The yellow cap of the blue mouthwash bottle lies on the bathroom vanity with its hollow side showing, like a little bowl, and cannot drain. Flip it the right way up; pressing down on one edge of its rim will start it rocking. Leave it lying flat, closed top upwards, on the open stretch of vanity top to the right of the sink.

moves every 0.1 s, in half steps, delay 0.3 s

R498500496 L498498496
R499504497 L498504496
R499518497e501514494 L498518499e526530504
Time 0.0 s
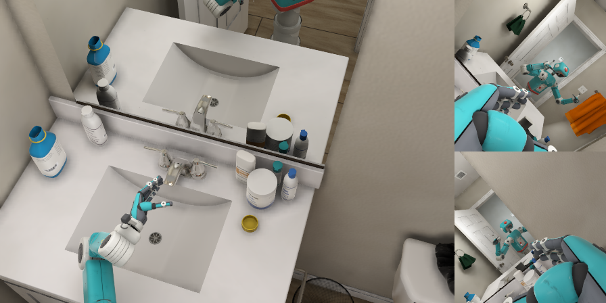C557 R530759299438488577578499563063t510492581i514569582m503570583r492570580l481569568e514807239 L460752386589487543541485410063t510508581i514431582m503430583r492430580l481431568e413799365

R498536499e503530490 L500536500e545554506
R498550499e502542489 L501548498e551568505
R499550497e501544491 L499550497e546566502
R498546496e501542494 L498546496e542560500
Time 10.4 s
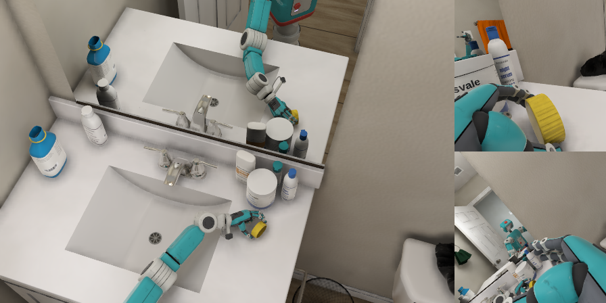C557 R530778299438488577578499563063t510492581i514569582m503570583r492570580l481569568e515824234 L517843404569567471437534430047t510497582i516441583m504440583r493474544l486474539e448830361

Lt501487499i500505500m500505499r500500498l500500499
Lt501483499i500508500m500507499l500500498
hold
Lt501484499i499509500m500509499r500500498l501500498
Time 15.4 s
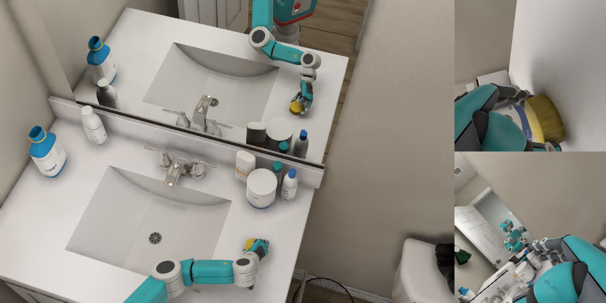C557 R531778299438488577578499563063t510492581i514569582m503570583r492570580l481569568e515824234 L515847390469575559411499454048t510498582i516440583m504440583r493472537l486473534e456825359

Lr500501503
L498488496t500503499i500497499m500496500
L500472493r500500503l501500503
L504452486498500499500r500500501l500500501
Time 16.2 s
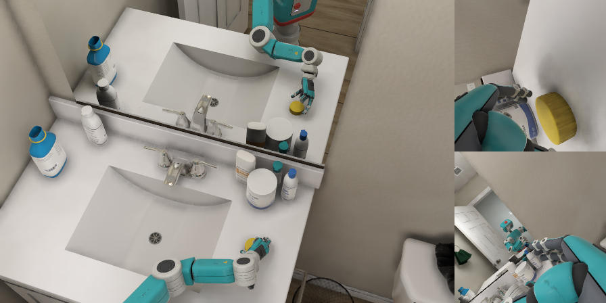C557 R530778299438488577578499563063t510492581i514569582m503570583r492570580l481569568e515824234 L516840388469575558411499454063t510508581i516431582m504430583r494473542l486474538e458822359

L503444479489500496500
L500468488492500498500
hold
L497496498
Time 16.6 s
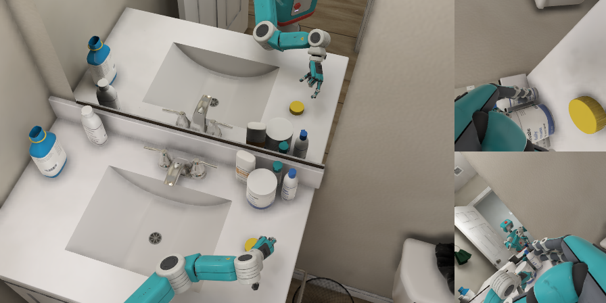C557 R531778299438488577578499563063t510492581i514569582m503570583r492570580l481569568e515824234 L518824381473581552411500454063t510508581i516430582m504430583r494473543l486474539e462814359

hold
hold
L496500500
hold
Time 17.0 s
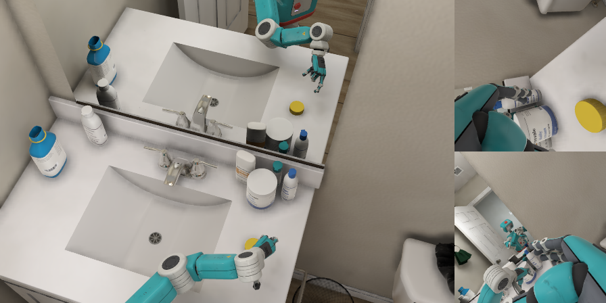C557 R531778299438488577578499563063t510492581i514569582m503570583r492570580l481569568e515824234 L518821380474583550411499454063t510508581i516430582m504430583r494473543l486474539e463813358

hold
hold
hold
hold
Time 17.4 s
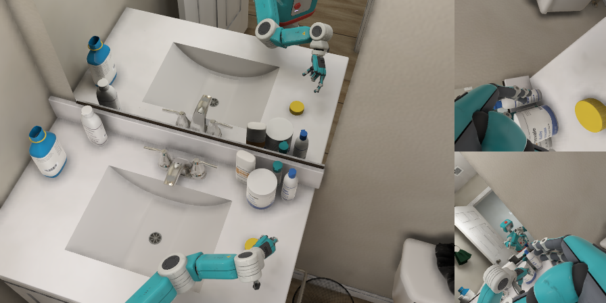C557 R531778299438488577578499563063t510492581i514569582m503570583r492570580l481569568e515824234 L518821380474583550411499454063t510508581i516430582m504430583r494473543l486474539e463813358

hold
hold
hold
hold
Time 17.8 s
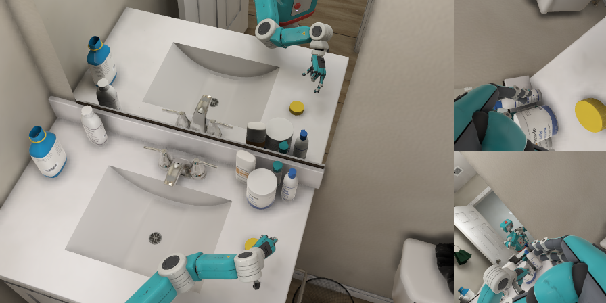C557 R531778299438488577578499563063t510492581i514569582m503570583r492570580l481569568e515824234 L518821380474583550411499454063t510508581i516430582m504430583r494473543l486474539e463813358

done
